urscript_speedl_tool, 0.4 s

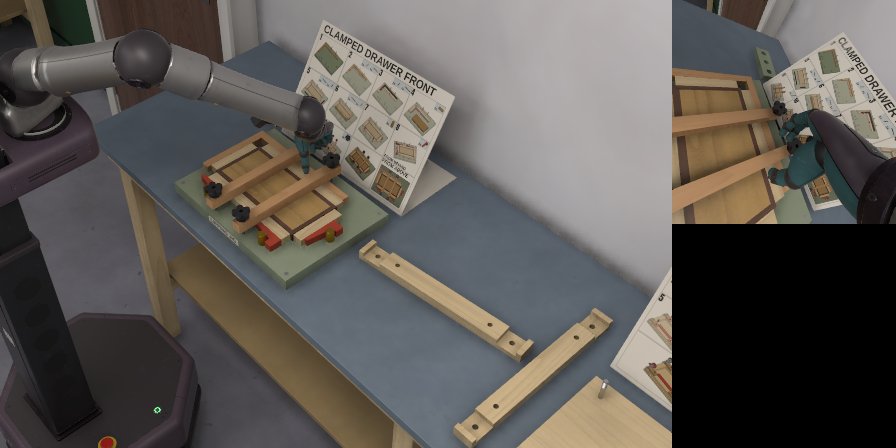R -69 1303 1501, 0 100 0, 9 0 100, 53, tips 15 13 125, 24 80 125, 6 80 125, -10 40 66, -21 39 60. Base. Camera 1440, 0 71 70, 100 0 0

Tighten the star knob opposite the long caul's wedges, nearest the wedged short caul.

speedl(in_tool([-0.099, 0.084, 0.032, 0.00, -0.02, -0.85]), a=5)
rq_move(115)
set_thumb([0.000, 0.000, 0.000])
set_index([0.000, 0.000, 0.000])
set_middle([0.000, 0.000, 0.000])
set_ring([0.000, 0.000, 0.000])
set_little([0.000, 0.000, 0.000])
set_base([0.000, 0.000, 0.000])
